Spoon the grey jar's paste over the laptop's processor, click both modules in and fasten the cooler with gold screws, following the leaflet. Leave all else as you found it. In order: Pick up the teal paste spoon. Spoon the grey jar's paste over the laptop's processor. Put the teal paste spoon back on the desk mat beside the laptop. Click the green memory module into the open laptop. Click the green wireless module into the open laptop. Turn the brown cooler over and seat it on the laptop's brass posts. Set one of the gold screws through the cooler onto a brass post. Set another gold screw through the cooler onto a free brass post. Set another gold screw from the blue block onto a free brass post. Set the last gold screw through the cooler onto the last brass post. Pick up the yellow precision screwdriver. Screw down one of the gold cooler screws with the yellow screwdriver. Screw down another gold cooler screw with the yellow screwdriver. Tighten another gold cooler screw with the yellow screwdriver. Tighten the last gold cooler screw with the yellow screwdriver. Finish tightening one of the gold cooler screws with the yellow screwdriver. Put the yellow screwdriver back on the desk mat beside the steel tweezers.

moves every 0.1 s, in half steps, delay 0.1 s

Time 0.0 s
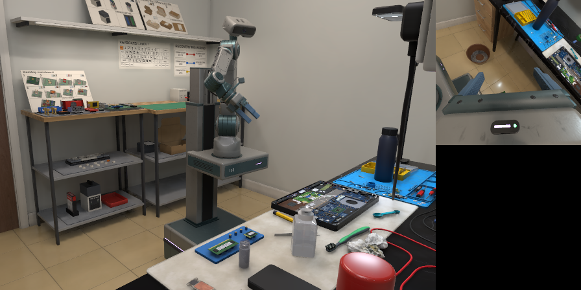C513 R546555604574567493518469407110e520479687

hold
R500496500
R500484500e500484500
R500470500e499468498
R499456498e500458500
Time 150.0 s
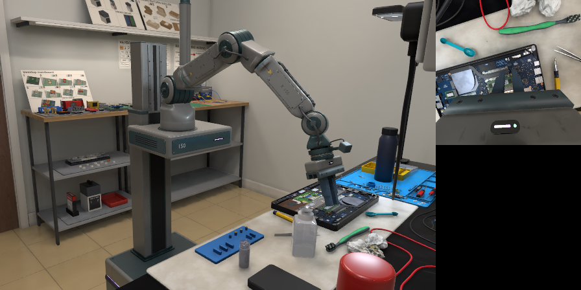C513 R587594468518594472416501446015e521484525

R493502497504564499500
R495502496503564501500
R495502496504564502500
R494502499504564502500
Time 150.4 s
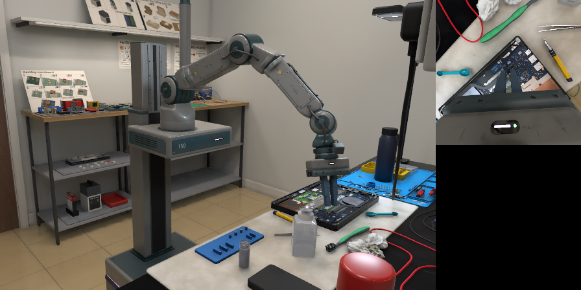C513 R585595467505595469400502491009e529486532

R492504498504562499500
R494502499504562499500
R496502501503562501500
R497502502503560501500
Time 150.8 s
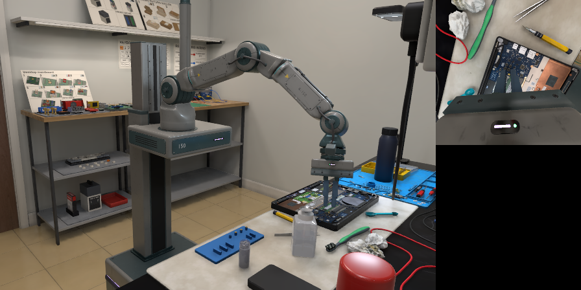C513 R584595467491596473407501537009e535493534

R497504502503554501500
R497510499503536501500
R496516498503518501500
hold
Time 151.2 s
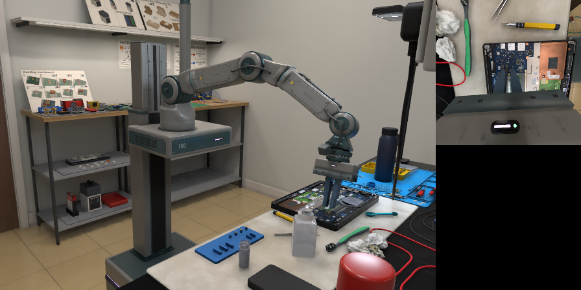C513 R584596467481596480427500568009e538501534

R500504500500502500500
hold
hold
R499502498
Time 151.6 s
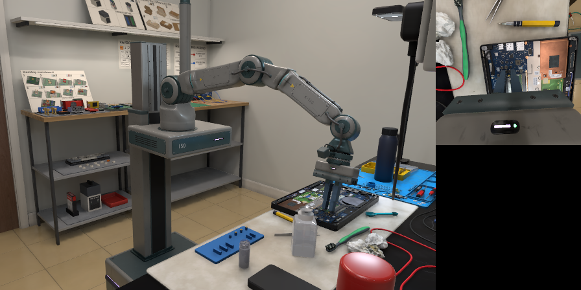C513 R584598467480596481429500570009e538503534

R496506498
R497508499
R500506500
hold
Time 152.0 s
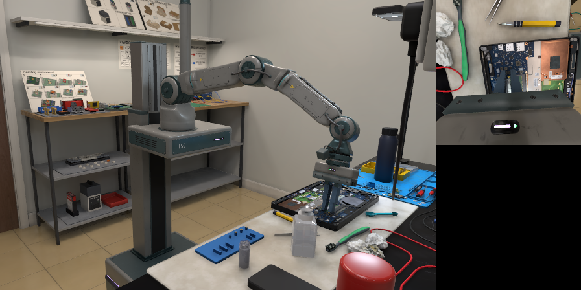C513 R583599467480596481429500570009e538503533

hold
hold
R500502500
hold
R500504500
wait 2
R500502500
hold
R500500500
R500498500
hold
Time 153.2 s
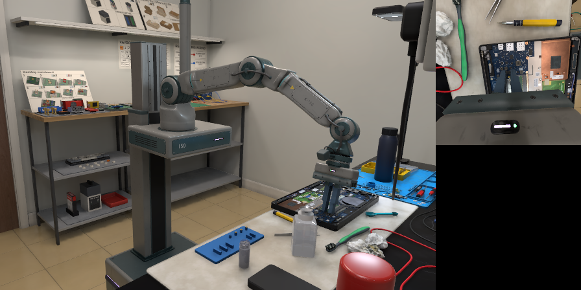C513 R583599467480596481429500570009e538504533

hold
R499500498500500500497
hold
R500500500500500500497
hold
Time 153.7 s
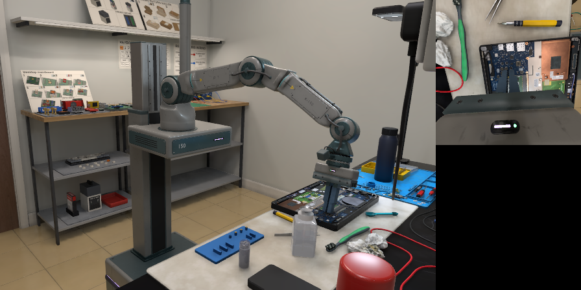C513 R583599467480596481429500570000e538504533

hold
hold
R498500501500500500510
hold
hold
